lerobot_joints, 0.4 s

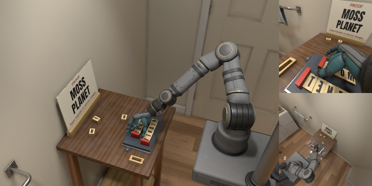R joints 74 56 63 129 1 -3 -24, 462 52 44, 0 59 -81, 100 2 1, 41, tips 14 4 105, 13 79 106, 6 36 58. Torso joints 578. Base. Camera 158 845 1021, 26 -71 -66, -94 -35 1
{"j1.pos": 73.5, "j2.pos": 56.4, "j3.pos": 62.7, "j4.pos": 129.0, "j5.pos": 0.5, "j6.pos": -2.5, "j7.pos": -24.3, "grip.pos": 51, "thumb_x.pos": 14.3, "thumb_y.pos": 4.0, "thumb_z.pos": 104.5, "index_x.pos": 12.9, "index_y.pos": 78.8, "index_z.pos": 105.7, "middle_x.pos": 5.6, "middle_y.pos": 36.2, "middle_z.pos": 57.8, "t1.pos": 578.1, "forward.pos": 0.0, "left.pos": 0.0, "turn_left.pos": 0.0}

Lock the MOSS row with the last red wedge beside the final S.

{"j1.pos": 88.0, "j2.pos": 46.3, "j3.pos": 75.6, "j4.pos": 126.8, "j5.pos": 3.8, "j6.pos": 13.8, "j7.pos": -20.9, "grip.pos": 52, "thumb_x.pos": 12.9, "thumb_y.pos": 2.3, "thumb_z.pos": 104.5, "index_x.pos": 12.9, "index_y.pos": 76.8, "index_z.pos": 105.7, "middle_x.pos": 5.6, "middle_y.pos": 36.0, "middle_z.pos": 61.4, "t1.pos": 578.1, "forward.pos": 0.0, "left.pos": 0.1, "turn_left.pos": 0.0}
